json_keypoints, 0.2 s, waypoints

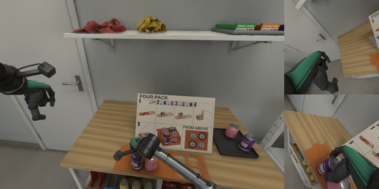R 458 -32 924, 0 0 -100, 98 22 0, 60, tips 15 9 125, 24 83 125, 7 84 125, -10 42 57, -22 41 52. L 471 260 1204, -1 0 -100, -100 -9 1, 37, tips 15 -11 112, 15 -82 113, 6 -43 74, -10 -41 66, -21 -39 59. Base. Camera 98 -11 1467, 86 -11 -50, -12 -99 0
{"right": {"points": [458.2, -31.9, 1044.3, 419.5, -40.1, 924.2, 497.4, -22.9, 924.3], "thumb": [15.5, 9.0, 124.5], "index": [24.1, 83.5, 125.5], "middle": [6.6, 84.1, 125.4], "ring": [-10.2, 41.8, 56.7], "little": [-22.1, 40.8, 51.5]}, "left": {"points": [471.9, 259.2, 1324.5, 442.3, 257.3, 1204.7, 499.2, 262.2, 1204.2], "thumb": [15.2, -10.8, 112.4], "index": [14.8, -82.3, 113.3], "middle": [6.1, -43.4, 73.9], "ring": [-9.6, -40.5, 65.8], "little": [-21.1, -39.2, 59.2]}, "base": [0.0, 0.0, 0.000]}

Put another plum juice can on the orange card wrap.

{"right": {"points": [458.1, -31.9, 1044.4, 417.2, -40.7, 924.3, 499.5, -22.4, 924.5], "thumb": [15.5, 6.5, 124.5], "index": [24.1, 86.3, 125.4], "middle": [6.6, 86.6, 125.4], "ring": [-10.3, 40.4, 61.9], "little": [-20.9, 39.4, 56.0]}, "left": {"points": [471.7, 259.0, 1324.7, 442.2, 257.1, 1204.9, 499.1, 262.0, 1204.4], "thumb": [14.6, -11.2, 111.9], "index": [14.6, -82.6, 113.0], "middle": [6.2, -43.5, 73.7], "ring": [-9.6, -40.6, 65.8], "little": [-20.9, -39.1, 59.3]}}
